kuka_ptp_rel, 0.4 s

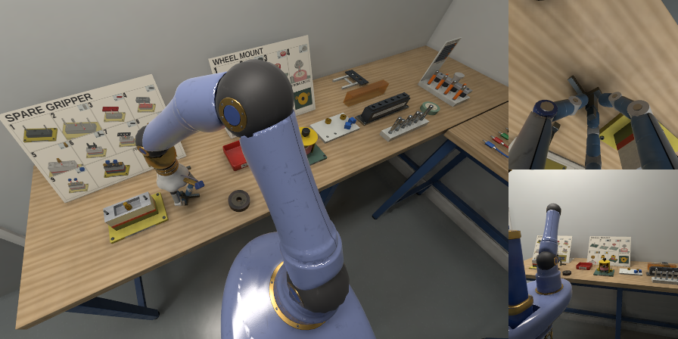R joints -19 29 24 108 -15 47 -63, 406 270 43, -1 0 -100, -40 92 0, 18, tips 0 -17 147, 15 8 147, -14 8 147. Torso joints 531. Base. Head -14 54. Camera 11 133 666, 57 -14 -81, -24 -97 0

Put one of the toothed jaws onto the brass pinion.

GRIP(0.0)
SET_thumb({thumb_x 0.0, thumb_y 0.2, thumb_z -0.8})
SET_index({index_x -6.7, index_y -3.3, index_z -0.8})
SET_middle({middle_x 0.7, middle_y -0.5, middle_z -0.3})
